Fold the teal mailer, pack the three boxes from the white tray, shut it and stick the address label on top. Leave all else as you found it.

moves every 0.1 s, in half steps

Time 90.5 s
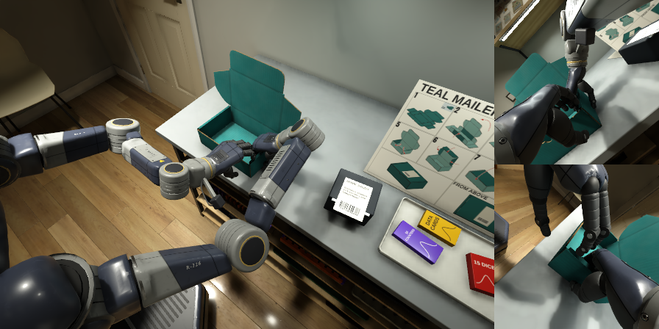C553 R510665376501600507420496560004t516540622i522559624m504558624r488559621l472558609e494632296 L494652363532587539434550444056t515489624i521417625m504417626r488417622l472414609e403638381

R496502500 L495522506
Rt502521491i498485494m500492496r500498499 L496524502
R498498498t502523490i498483494m500491496 L496530502
Rt501512496i499492497m500496498r500499500 L498530504
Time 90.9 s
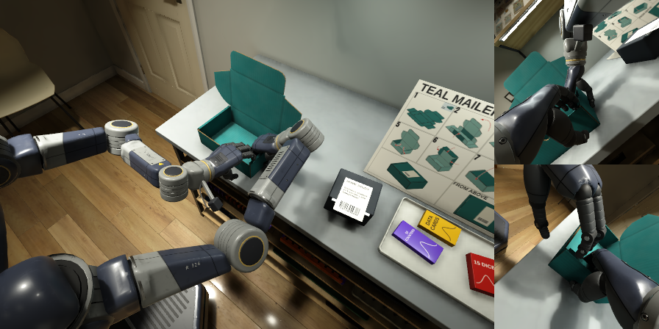C553 R510666376501600508420496560004t515540622i521559625m503558624r488558620l472558609e494632296 L493655363535585539434552445059t515489624i521412625m504417626r488417622l472414609e401640382

R498498500t500499500i501500500m501500500r500501500 Li500507501
Rt501498500i501502500m501502500r500502500l500502500 L501524508497498506500i500509501
Rt501497500i501503500m500503500r500503500l500503500 Li500511501
Rl500503500 Li500512501
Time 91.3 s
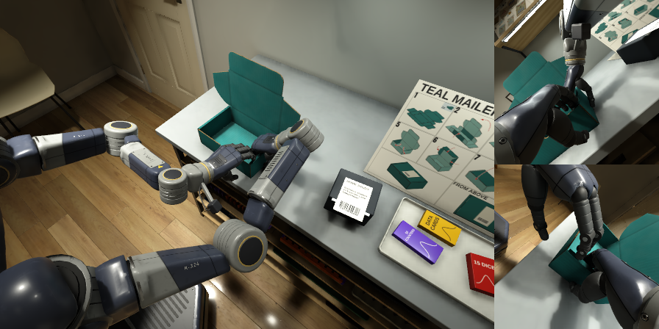C553 R509666376501600508420496560008t515537623i522561625m504560625r488559620l473558609e494632297 L493655363536584540435553446060t515489624i521411625m504417626r488417622l472414609e401640381

Rm500501500 Li500513501
Li500514501
Rt499497501i499499500m500501500r500502500l500505500 Li500515501
Rt499495501i499500500m500502500r500502501 Li500516501
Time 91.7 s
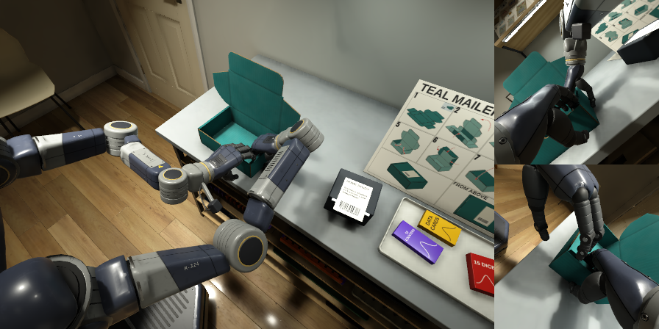C553 R509666376501600507420496560011t516536623i522562625m504562625r488562621l472562609e494632297 L493655363536584540435554446060t515489624i521411625m504417626r488417622l472414609e401640382

Rt499495501i499501500r500502501l500505500 Li500517500
Rl500502500 Li500518500
Li500519499
Rt500499501m500500501 Li500520499
Rr500501500 Li500521499
Li500522499
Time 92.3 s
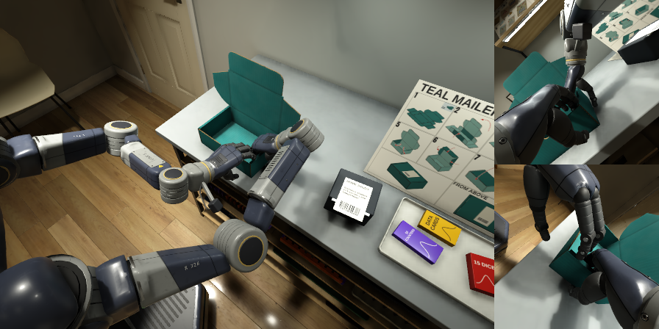C553 R510666376501600507420496560018t515530624i521563625m504563626r487564622l472566609e494632297 L494655364536584540436554446059t515489624i521413625m504417626r488417622l472414609e401640382

hold
Rt500499500 Li500523498
R500500500 Li500523498
Li500524498
Li500525497
hold
R500500502 L496526502i500526497
Rt500495500i500505501m500505500r500505500l500505500 L496518502
Ri500506501m500506500l500506500 L496486502i499526496e510480505
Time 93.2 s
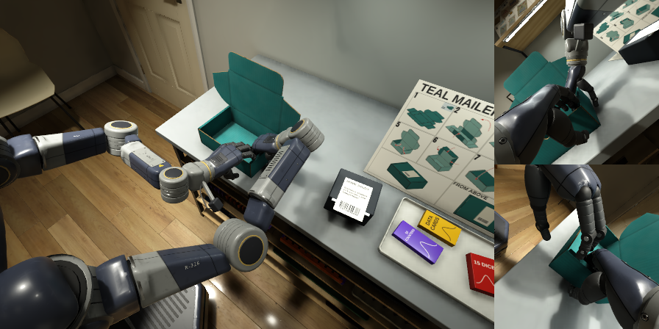C553 R510666376501600507420496560021t515529625i521564625m504564626r487566622l472567609e494632297 L494654364536584540436554445058t515489624i522415626m504417626r488417622l472414609e401640382

R500490500 L496450500i499526496e517464508
R498456498 L494424501i499518496e520460506
R496424498 L483412507t500495500i500506500m500505500r500505500l500506500e509462513
R494410497 L452430522498506500500t500488500i500495503m500512500r500512500l500513500e475478534
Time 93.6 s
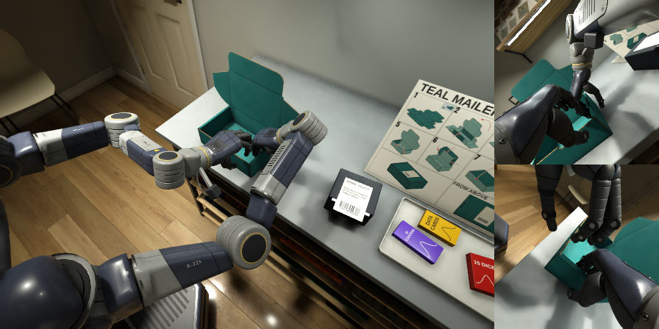C553 R510658376501600508420496560030t515525624i521569626m504569626r487569622l472572609e495628297 L492641365533586539434550444043t515488624i521441622m504418626r488418622l472416609e404632384

R499414494t500496500i500504500m500504500r500504500l500503500 L422452539498510500500t500488500i500492503m500512499r500512500l500513500e439500553
R516426477500502502500t500488500i500512500m500512500r500512500l500512500 L405470554496510500500t500496500i500494502m500501500r500509499e413516559
R536442453502504504500t500480500i500520500m500518500r500518500l500518500 L400482559496510498500t501484497i500505499m500503499e395524555
R556462429503506506500t500475500i500524500m500524500r500523500l500521497 L402488562498510498500t500499500i500499500m500501500e379528548
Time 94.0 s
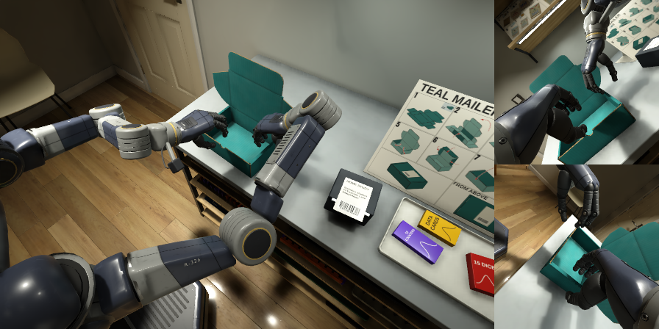C553 R514641371500600508421495561052t515514625i522581626m504580626r487581622l472584610e498620296 L474633376537586534430550449030t515476624i521435625m504426625r488431621l472429609e386634396

R568478414503508508500t501475499i499522499m500525500r500522500l500519493 L408492568498512500500t501484496i500506498m500507498e370530535
R567486405503508508500t501482498m500518499r500515500l500511495 L421496581496512500500t499504501i500494501m500503500e364530522
R557488401501508508500i500509498r500509499l500508496 L433500595496510498500t500494499i500501500m500501500e365528506
R543492395501508508500t500497499i500504499r500506499 L445504604498510498500t499508502i500494501m500500501e376524493
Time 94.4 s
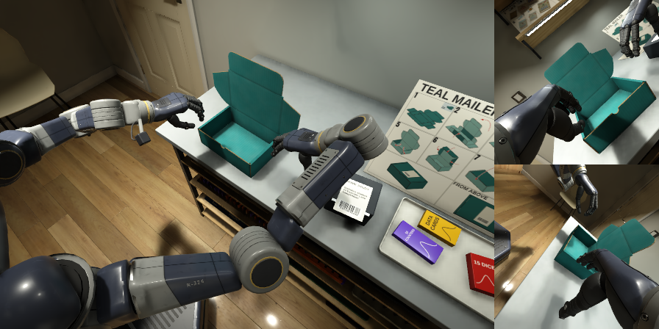C553 R527638354495599511425489565096t515490624i521603625m504604626r487602622l472600605e503619284 L458632390540587530427550453020t515469623i521436624m504432624r488431621l472429609e357641401

R528496388503508508500m500501500 L453508606498512498500i500497501e393518485
R516500385503508508500r500502500e510522405 L456510609496512498500e409510482
R506502384501508508500e506508386 L459506597496510498500e431500484
R502504384501508508500e498498383 L475502558e465498491
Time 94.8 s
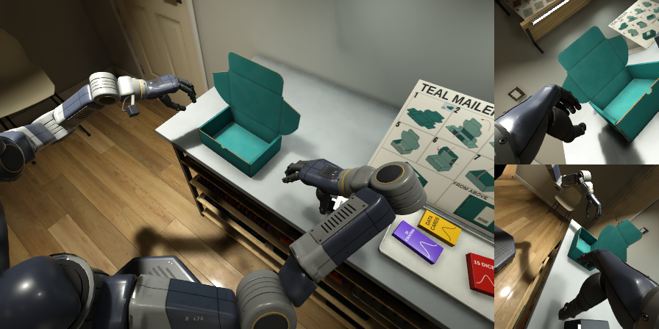C553 R533637330490599514430483569096t515488623i521606624m504606625r487607621l472604602e505623263 L448634413544587524424550459027t515474624i521432625m504432625r488431621l472429609e337643397

R501502394501506508500e491490397
R502502436501504506500e493492443
Re497496486
hold
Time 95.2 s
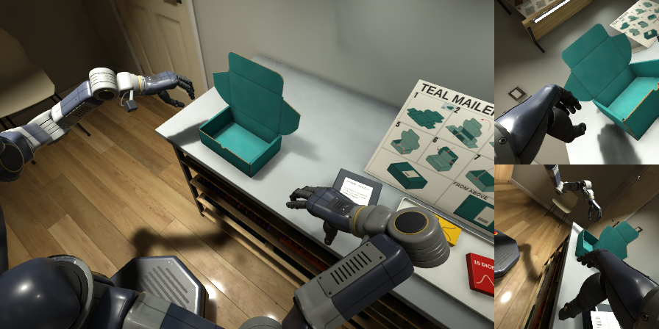C553 R533638312486598516434479572096t515488623i521606624m504606625r487607621l472604602e504622248 L447634418544587523423550460028t515475624i521432626m504432625r488431621l472429609e336643397

hold
R496498500
hold
L498498496
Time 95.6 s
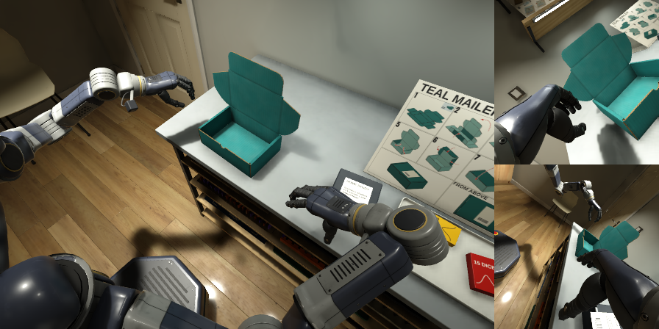C553 R533638312486598515434479572096t515488623i521606624m504606625r487607621l472604602e504622248 L447634418544587523423550459028t515475624i521432626m504432625r488431621l472429609e336643397

L498500496
hold
hold
hold
R498494500 L498494498
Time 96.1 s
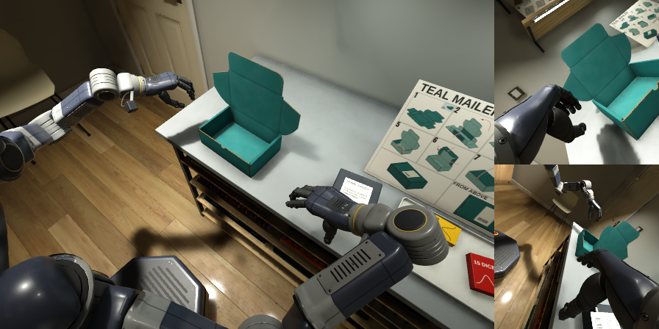C553 R533638312486598515434479572096t515488623i521606624m504606625r487607621l472604602e504622248 L447634417544587523423550459028t515475624i521432626m504432625r488431621l472429609e336643397

R498482500e500482502 L498482500e500480502
R498464500e500464502 L498464500e500464500
R496452498e500454502 L496452500e502454500
R496448498e502452502 L496448498e504452504
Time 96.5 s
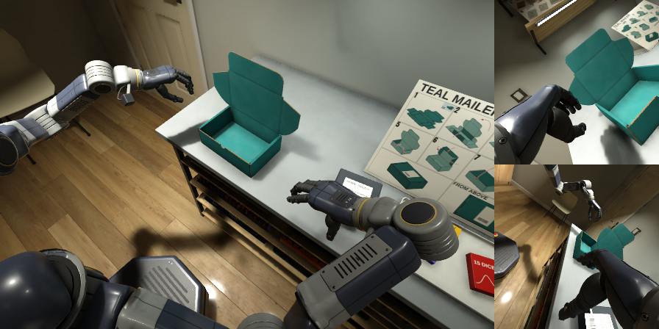C553 R533631312486598515434479572096t515488623i521606624m504606625r487607621l472604602e504616248 L447627418544587523423550459028t515475624i521432626m504432625r488431621l472429609e336636397

R498452500e502456504 L498454498e504456504
R498458500e502460504 L498458498e502460502
R498464500e500462502 L498464500e500464498
R498474498e498468500 L498474500e499472494
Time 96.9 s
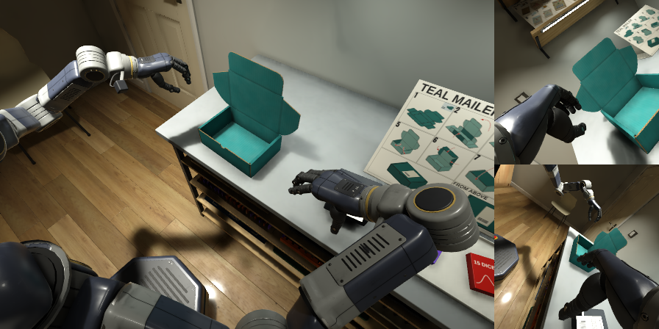C553 R533621312486598515434479572096t515488623i521606624m504606625r487607621l472604602e504606249 L447618417544587523423550459028t515475624i521432626m504432625r488431621l472429609e336627398

hold
hold
hold
hold
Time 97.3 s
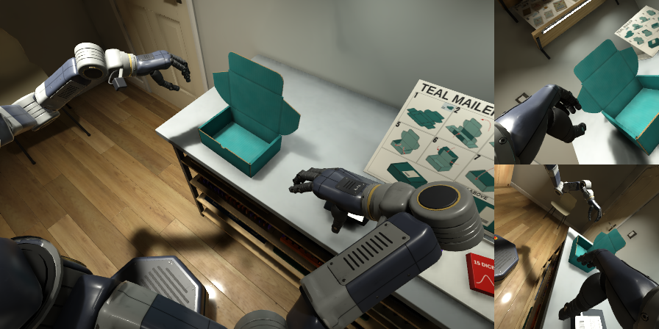C553 R533620312486598515434479572096t515488623i521606624m504606625r487607621l472604602e504605248 L447617417544587523423550459028t515475624i521432626m504432625r488431621l472429609e336626397

hold
R496498500i500501500
Rt500495498i500506497m500503498r500501500
Rt499487494i500513493m500511494r500507496l499503498
Rt498481489i500520487m500517489r500511493l499509493
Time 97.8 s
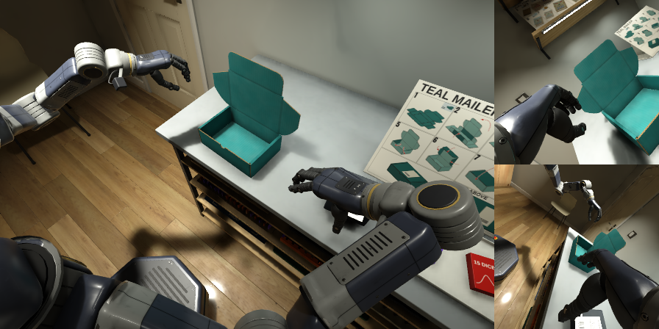C553 R533620312486598515434479572096t515486622i521607624m504608624r487607621l472604602e504605248 L447617417544587523423550459028t515475624i521432626m504432625r488431621l472429609e336625397

Rt499482487i500520485m500517488r500519487l498517486
Rt500488489i500513489r501514490l498518483
Rt501494493i500507493m500508493
Rr500506494
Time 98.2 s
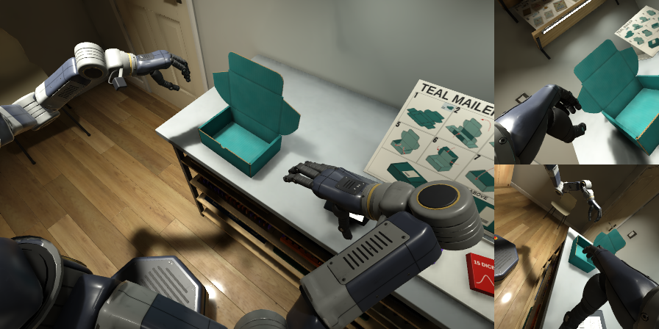C553 R533620312486598515434479572096t515465607i521629608m504627611r488626609l470621588e504605248 L447617417544587523423550459028t515475624i521432626m504432625r488431621l472429609e336625397

Rl499504496
B500498502
B502491509
B505480521
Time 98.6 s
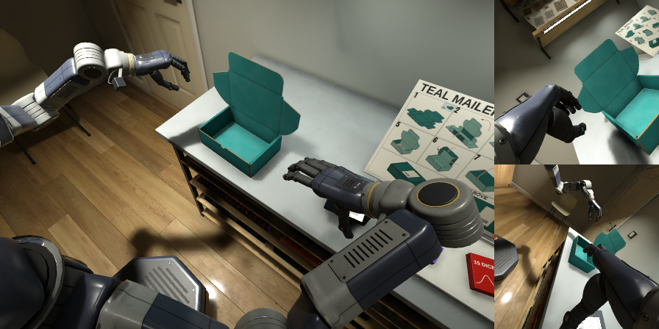C553 R534620313486598515433479571096t515464606i521630607m504630608r488631604l469625584e505605249 L446617418544587524424550459028t515475624i521432626m504432625r488431621l472429609e336625396

B508469534
R507504495500500500500 B511459545
B514451553
B516445560
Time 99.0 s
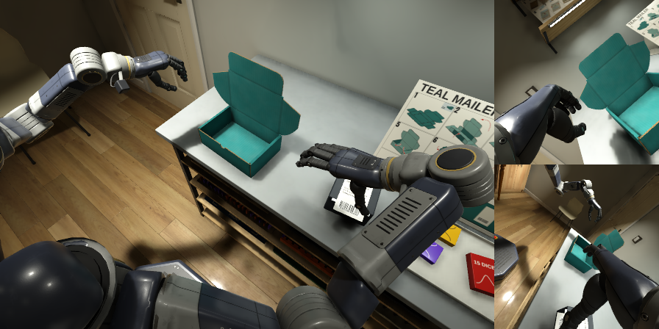C553 R545620325484598513424479562096t515464606i521630607m504630608r488631604l469625583e525605258 L444617417541587529430550449028t515475624i521432626m504432625r488431621l472429609e338625381

B517441564
R498498500 B517439566
B517440565
B517444562
